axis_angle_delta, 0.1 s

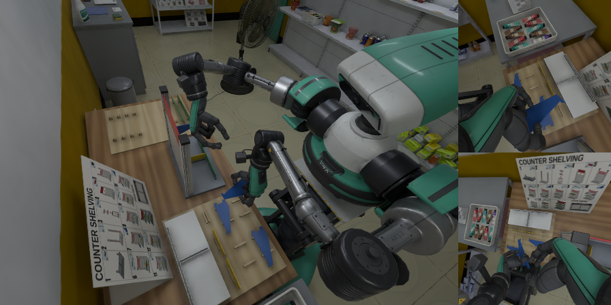R 394 -182 1139, -61 61 -51, 64 1 -77, 19, tips 16 30 124, 24 64 125, 6 64 125, -10 40 66, -22 39 59. L 369 -92 976, 35 -45 -82, 4 -87 49, 21, tips 17 -21 107, 17 -71 108, 6 -44 66, -10 -42 58, -22 -41 53. Base. Camera 603 200 1582, -35 -56 -75, -89 44 9

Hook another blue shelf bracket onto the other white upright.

right position: 1.5 1.8 -1.1; rotation: -0.72 0.46 -0.52 15.8; thumb: 0.0 -0.1 0.0; index: 0.0 0.0 0.0; middle: 0.0 0.0 0.0; ring: 0.0 0.0 0.0; little: 0.0 0.0 0.0
left position: -0.1 0.0 0.0; rotation: -0.72 -0.66 0.21 0.2; gripper: 0.7; thumb: 0.0 -0.3 -0.1; index: 0.0 0.4 -0.1; middle: 0.0 0.0 0.0; ring: 0.0 0.1 0.0; little: 0.1 0.1 0.0
base: 0.0 0.0 0.0
